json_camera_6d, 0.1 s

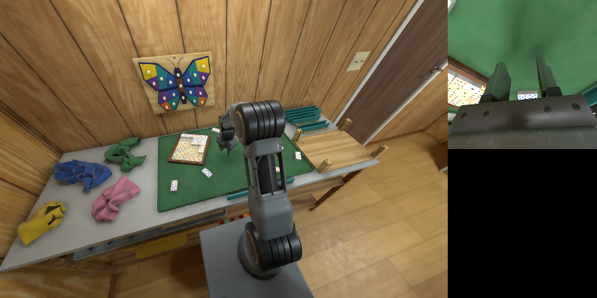R 14 6 819, -1 66 75, 78 48 -41, 42. Base. Camera 689, 0 -67 -75
{"arm": {"position": [0.014, 0.006, 0.819], "rotation": [0.630, -0.577, 0.520, 0.776, 0.476, -0.413], "gripper": 0.042}, "base": [0.000, 0.000, 0.000]}

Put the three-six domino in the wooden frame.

{"arm": {"position": [0.077, 0.021, 0.805], "rotation": [0.799, -0.450, 0.398, 0.601, 0.598, -0.530], "gripper": 0.042}, "base": [0.000, 0.000, 0.000]}
